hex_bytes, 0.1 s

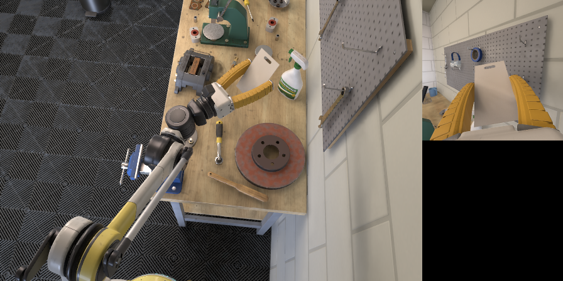R 149 834 565, 84 -10 54, 51 -19 -84, 78. Camera 2350, 1 92 40, 100 -1 0

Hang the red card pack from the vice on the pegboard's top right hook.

86685689170F7E4821533
